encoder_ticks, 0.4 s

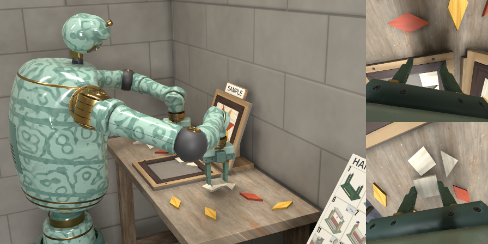R joints 80 52 -81 107 110 -106 4, 476 -249 856, 0 0 -100, 100 -9 0, 48. L joints 89 31 -93 101 -132 100 107, 483 117 849, 1 0 -100, 92 -39 1, 62. Torso joints 274. Base. Camera -174 -1552 1512, 36 88 -30, 92 -39 -3
2964,2634,1128,3270,3303,838,2095,48,3060,2401,992,3198,541,3187,3265,62,274,0,0,2048

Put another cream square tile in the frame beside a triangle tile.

2985,2538,1105,3259,3307,822,2170,38,3088,2492,958,3229,578,3143,3023,62,274,0,0,2048
